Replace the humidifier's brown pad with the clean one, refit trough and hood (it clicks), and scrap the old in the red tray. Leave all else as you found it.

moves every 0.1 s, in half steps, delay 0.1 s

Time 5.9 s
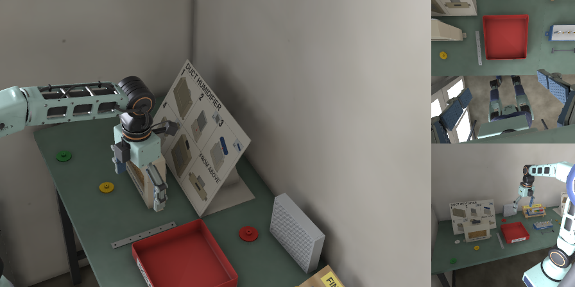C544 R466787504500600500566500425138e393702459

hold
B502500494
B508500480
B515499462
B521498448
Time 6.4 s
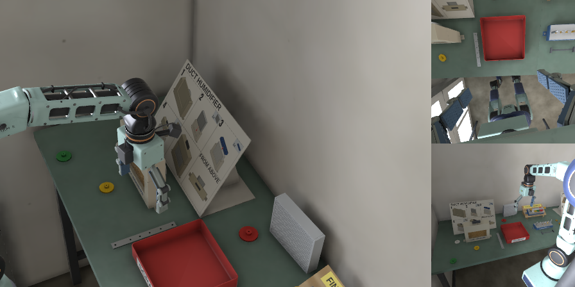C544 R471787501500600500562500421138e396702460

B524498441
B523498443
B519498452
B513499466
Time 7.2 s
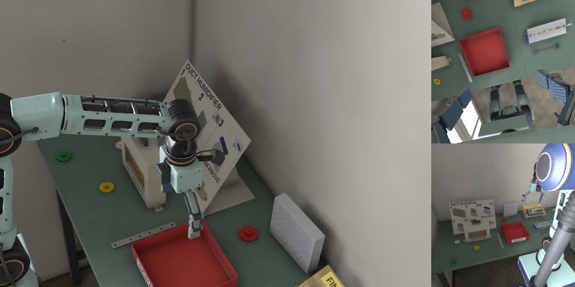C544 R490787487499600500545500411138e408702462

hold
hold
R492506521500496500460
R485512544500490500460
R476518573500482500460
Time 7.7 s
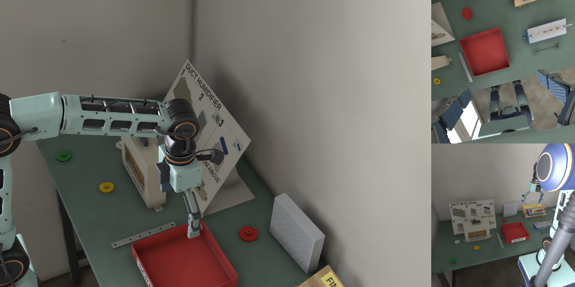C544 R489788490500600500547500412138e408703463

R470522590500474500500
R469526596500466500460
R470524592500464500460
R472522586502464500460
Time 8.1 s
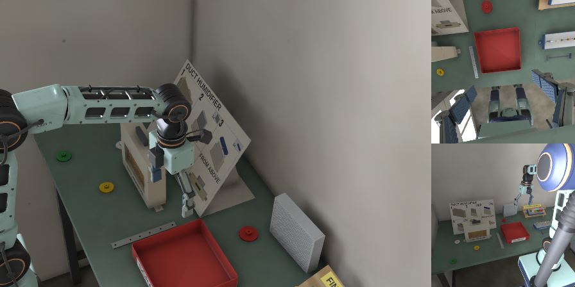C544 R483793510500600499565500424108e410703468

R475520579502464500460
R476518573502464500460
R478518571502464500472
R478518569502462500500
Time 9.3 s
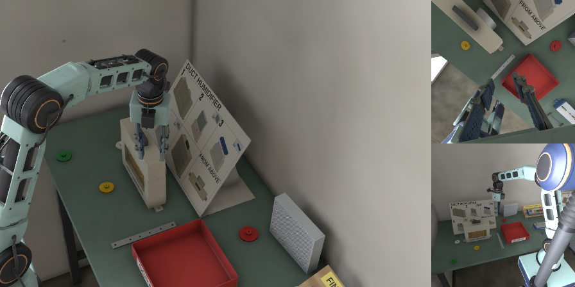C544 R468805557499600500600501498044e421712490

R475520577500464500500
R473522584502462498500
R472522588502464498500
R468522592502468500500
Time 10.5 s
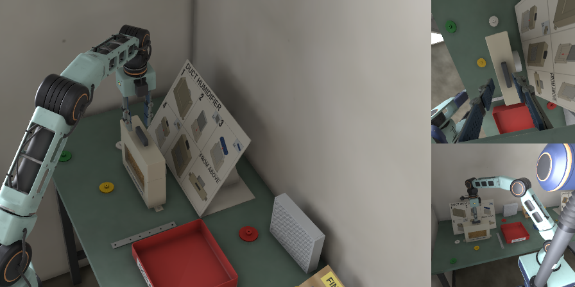C544 R456815595500600500589500546044e426730515

R514524500
R512540501
R506548501
R502542500
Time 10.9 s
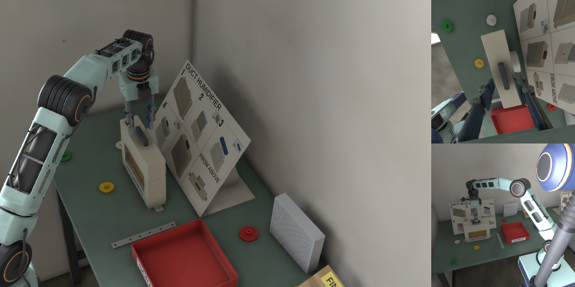C544 R458821595500600500589500546044e428732516

R502532500
R500518500
hold
hold
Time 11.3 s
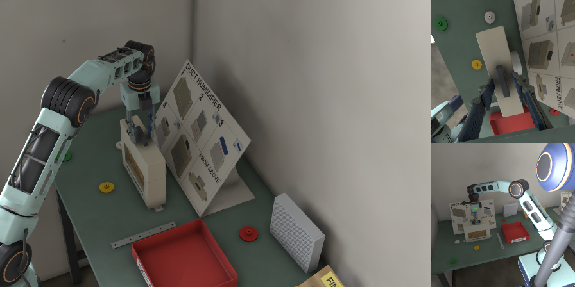C544 R459827596500600500589500546044e429733517

R500498498500502500460
R500500500500502500460
R500500500500500500460
R500500500500498500465
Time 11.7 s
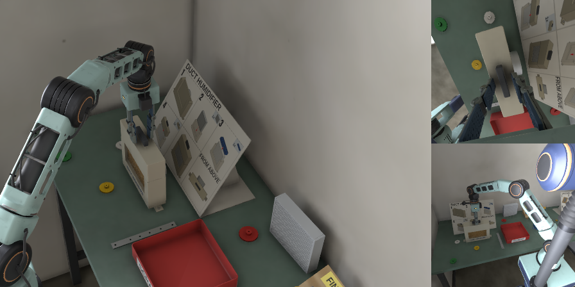C544 R458827595500600500589500545029e428733517

hold
hold
hold
hold
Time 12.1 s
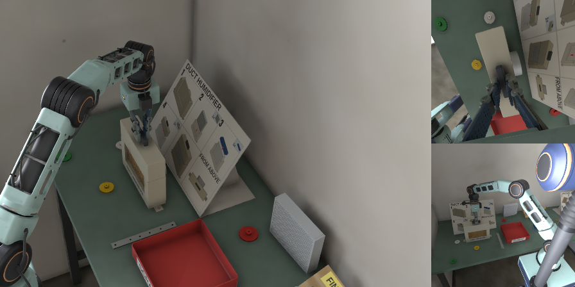C544 R459827596500600500589500546013e428733517

R500498500
R500488500
R500472500
R500444500
R500432500
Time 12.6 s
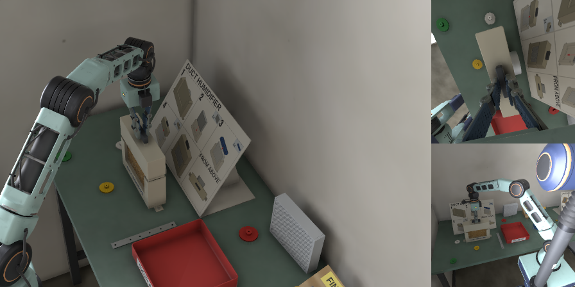C544 R459821595500600500589500546013e428732516

R500424500
R496424502500502500500
R477442513500504500500
R457462527500508500500
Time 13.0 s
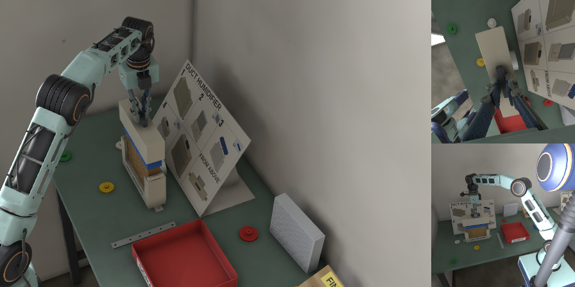C544 R458806596500600500589500545013e427730514

R432486540500514500500
R415502550500520500500
R406514555500526500500
R408520555500528502500
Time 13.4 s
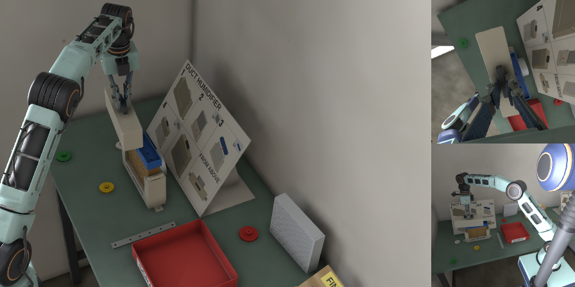C544 R439805607501600500595499531013e418734522

R412528555500530502500
R415540552500530502500
R426560543502526500500
R442580535502522500500
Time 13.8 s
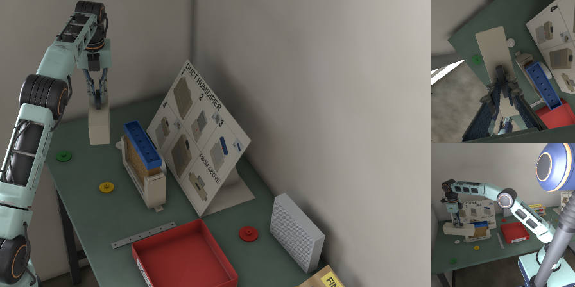C544 R421814618500600499600500509013e410743531

R459594525502516500500
R472602517500512500500
R481604510500510502500
R489604507502508502500
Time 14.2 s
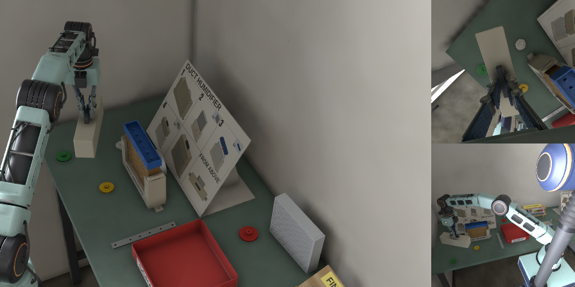C544 R414836622500600499600500498013e407752537

R494598503502506500500
R498584500
R500562498
R502536498
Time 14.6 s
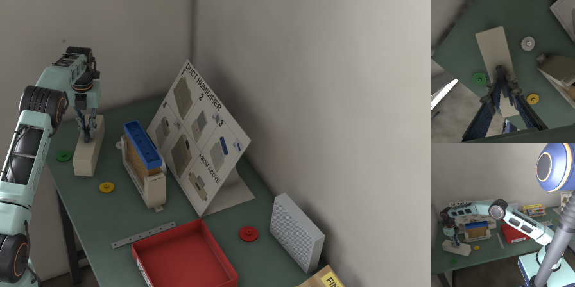C544 R413853623500600500600500496013e407757539

R502514500
R500502500
hold
hold
R500502500500502500531
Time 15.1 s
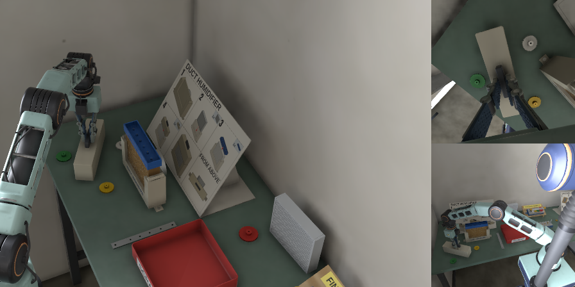C544 R413856623500600500600500496013e407759540

hold
hold
hold
hold
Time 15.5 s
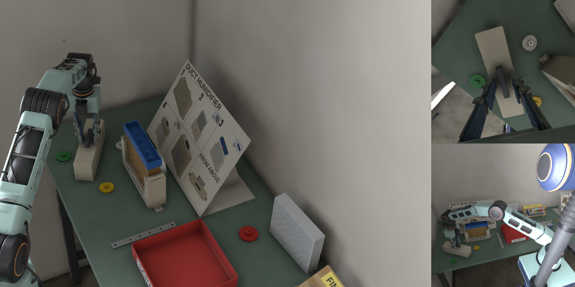C544 R413856623500600500600500495044e407759540

hold
R500486500
R500464500
R504436500500498500523
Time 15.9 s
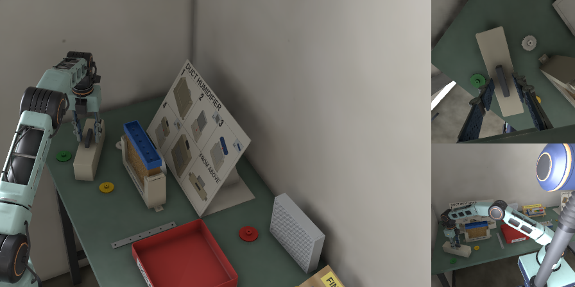C544 R413853623500600500600500495044e407757539

R508410497500496500500
R523400487500490500500e503452475
R545408471500484500500
R570430458498476500500
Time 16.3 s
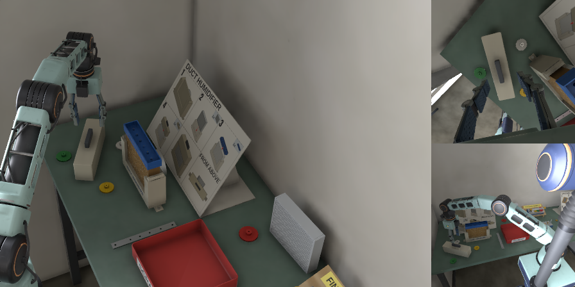C544 R418833620501600501600499502067e408746534

R587454450498470500500
R593476447498466500500
R594490443500464500500
R596498441500466500500
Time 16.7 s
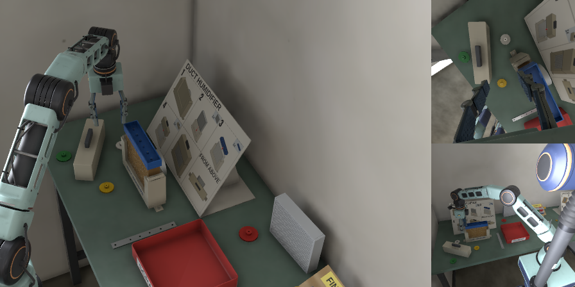C544 R438826608500600501596500527067e419737524

R596500443498470500500
R585500450498476500500
R564500462500484500500
R541500475500492498500
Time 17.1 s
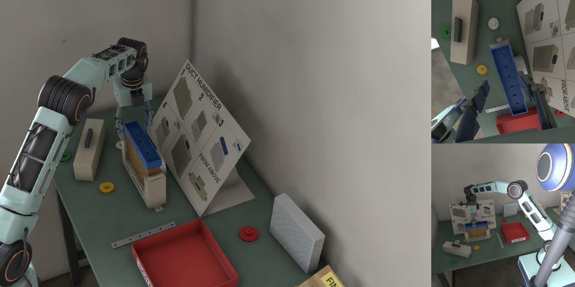C544 R456826597500600501589500545067e428733517

R515500490
hold
R500500500
hold
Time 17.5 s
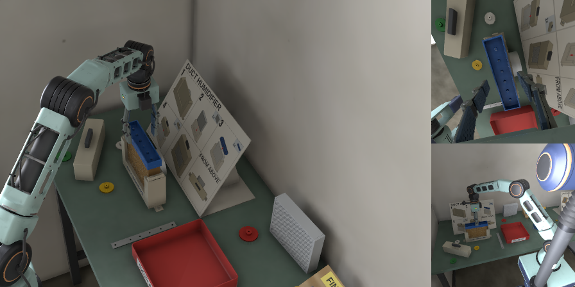C544 R458826595500600500589500545067e428733516

R500510500
R500528502
R500542502
R500542502
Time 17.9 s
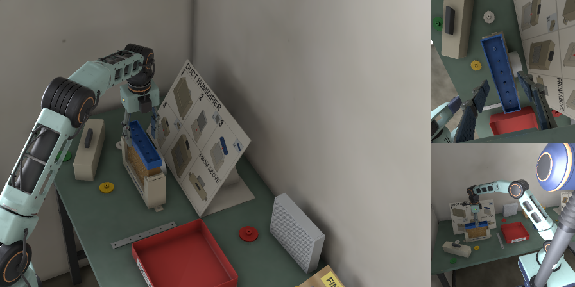C544 R459832596500600500589500545067e429735518

R500530500
hold
hold
hold
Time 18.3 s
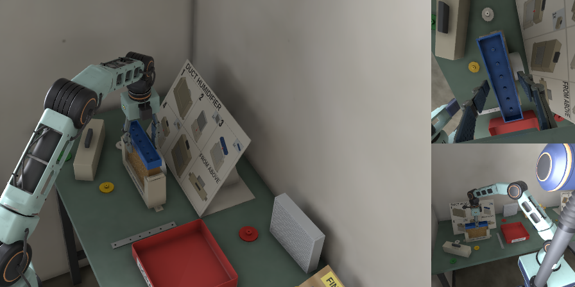C544 R459835596500600500589500545067e429736519

R500500500500498500469
hold
hold
hold
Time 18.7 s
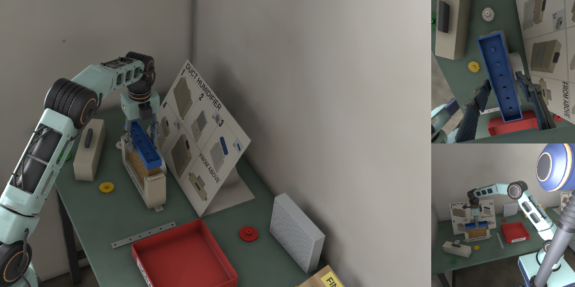C544 R459835596500600500589500546048e430736518

hold
hold
hold
hold
R500492500
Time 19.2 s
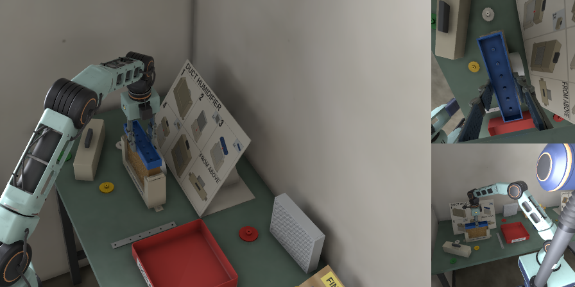C544 R459835596500600500589500546044e430736518

R500476502
R496460498
R489450491
R473458475
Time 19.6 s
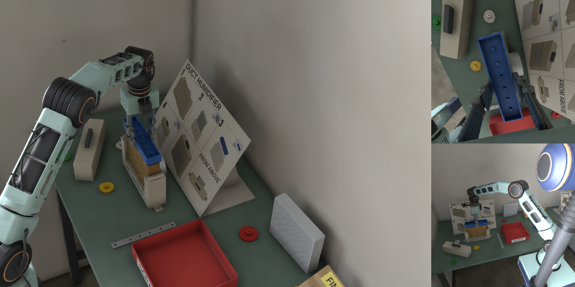C544 R458828595500600500589499546044e428732516

R446482454498500500490
R429506440
R422520437
R424528434
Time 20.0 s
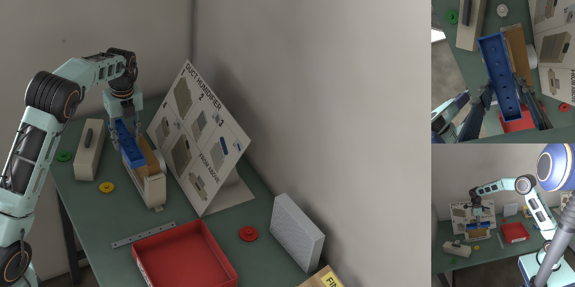C544 R443828583501600500589499546044e421721507

R426532436
R431540440500500502500
R437550447
R453566459
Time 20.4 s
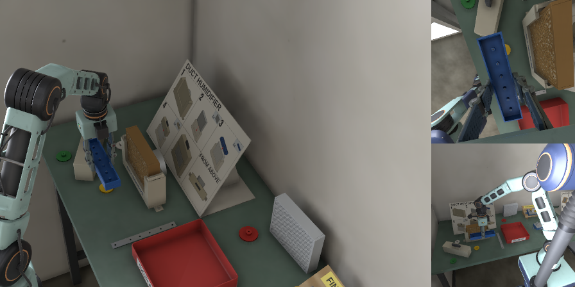C544 R428837570501600501589499546044e415715501

R469586473
R482598486
R489604491
R495596495500500500500e504544554
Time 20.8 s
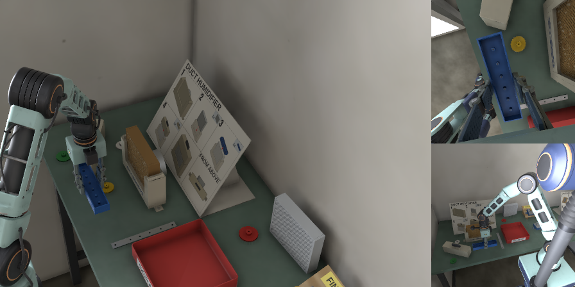C544 R423858566500600500589500546044e416722510

R498586496
R498570498
R500544500
R500522500
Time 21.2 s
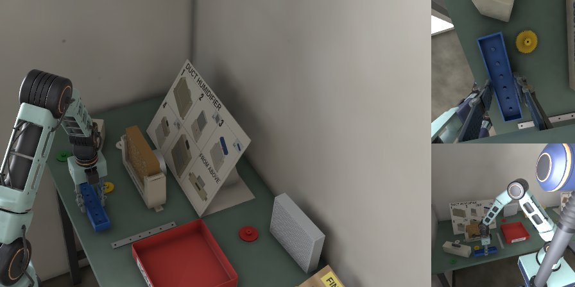C544 R423873566500600500589500546044e417730519

R500506500
hold
hold
R500502500500500500523
hold
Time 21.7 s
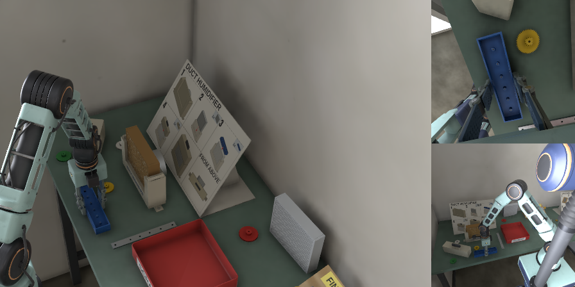C544 R423874566500600500589500546044e417731519

R500500500
hold
hold
hold
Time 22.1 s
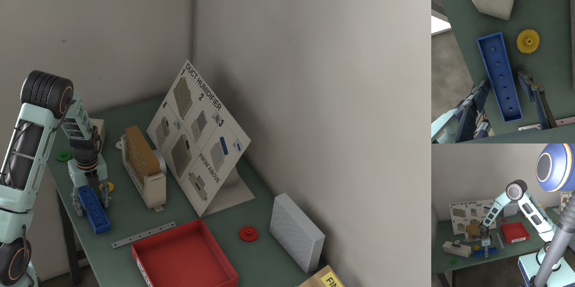C544 R423874566500600500589500546067e417731519

R500490500
R500470500
R502444500
R502420502
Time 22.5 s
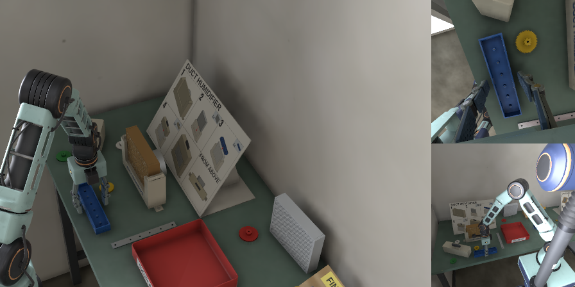C544 R423868566500600500589500546067e417727515

R507404507500500500493
R514398513
R525404521
R534412530
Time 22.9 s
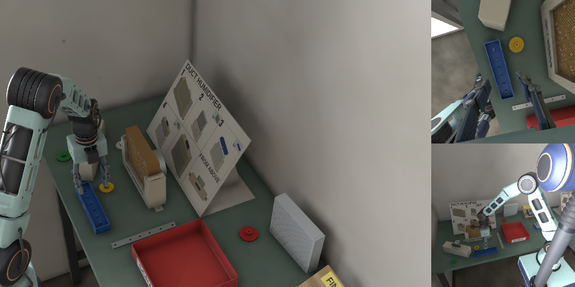C544 R426846568501600501589499546060e415718504

R547424541
R560438551
R569456558
R574470564
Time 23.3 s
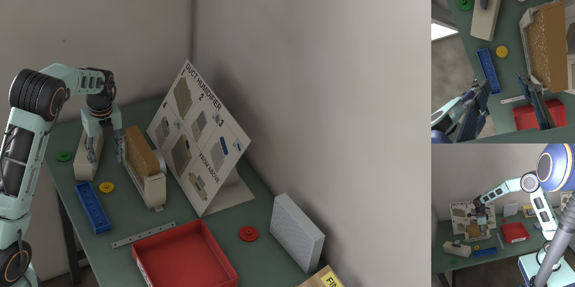C544 R438832579500600500589500546060e419719505

R578484563
R578496565
R569502558
R551504542
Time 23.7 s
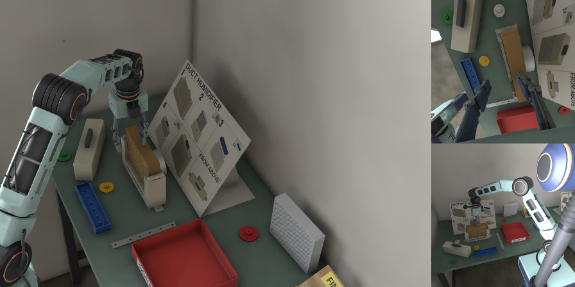C544 R455830592500600499589501546060e427731515

R531504525
hold
R502500504
hold
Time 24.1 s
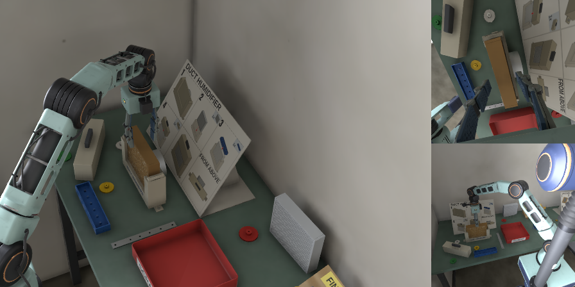C544 R459830595500600499589500546060e429735517

hold
hold
hold
R498500500
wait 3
R500514500
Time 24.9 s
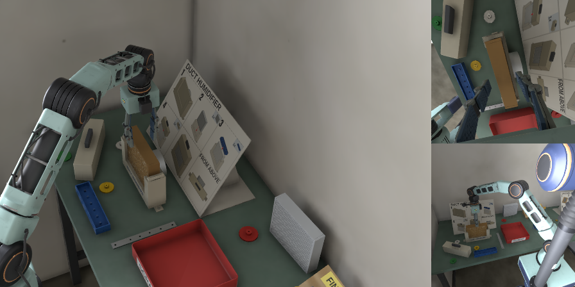C544 R458830596500600500589500546060e429734517

R500528502
R500538502
R500540500
R500538500
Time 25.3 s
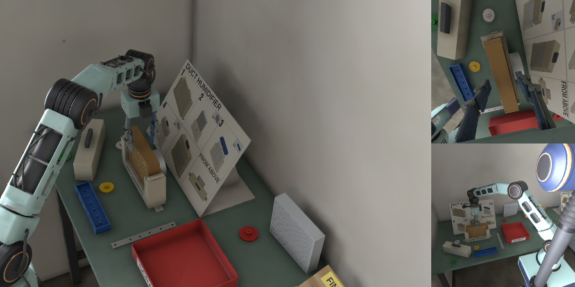C544 R458836596500600500589500546060e430737519

R500530500
R500516500
R500504500
R500500500
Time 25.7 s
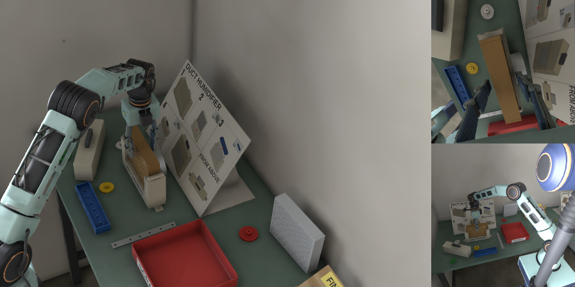C544 R458841596500600500589500546060e431738520

R500500500500502500467
hold
R500500500500500500500
hold
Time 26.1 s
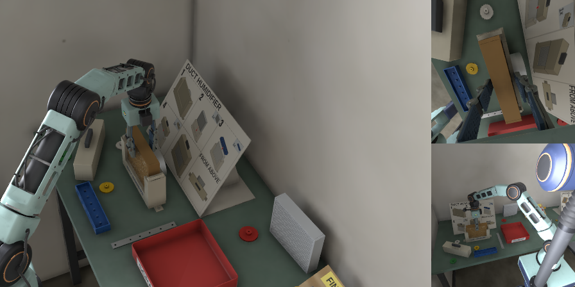C544 R458842596500600500589500545039e431738520

hold
hold
R500496500
R500478500
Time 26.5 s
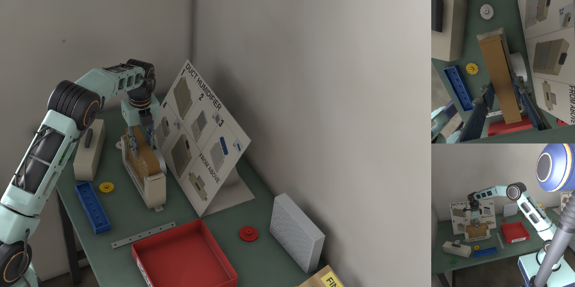C544 R458841596500600500589500545035e431738520

R500454500
R500430500
R500414500
R500406502
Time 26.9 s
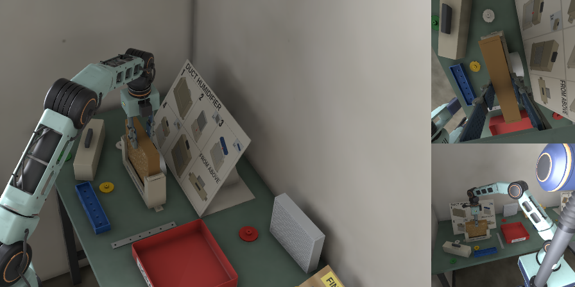C544 R458827596500600500589500545035e429734517

R500408500
R500414498
R503420492
R514440466
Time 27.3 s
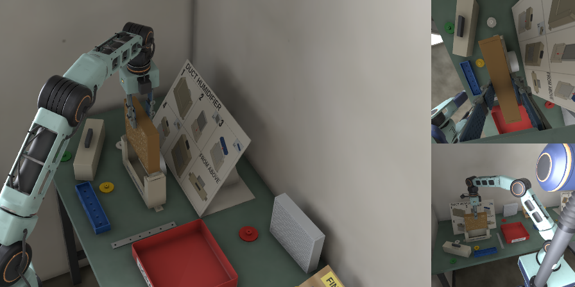C544 R458808595500600500589500546035e427730514

R529462436
R538484413
R541496405
R541504405e491458441
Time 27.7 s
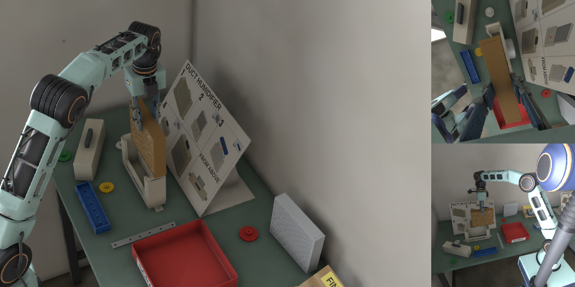C544 R466804578500600501589500545035e427720500

R541508403
R543512400
R543514400
R541516403
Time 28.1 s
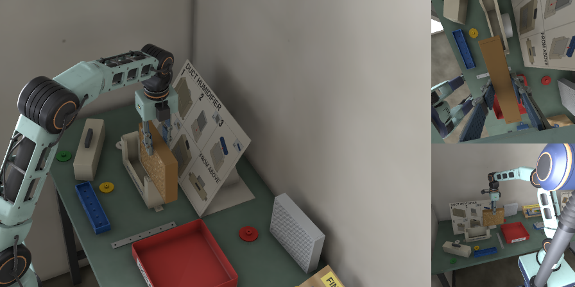C544 R475807556500600501589500545035e425713488

R539516405498498500500
R541520405
R542522407
R539528405
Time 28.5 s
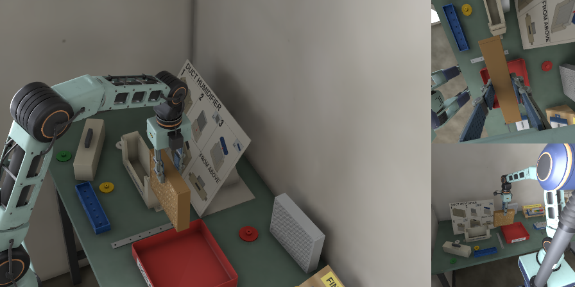C544 R484811535500600500589500546035e425709479

R538532407
R538542411
R535550421
R522552447
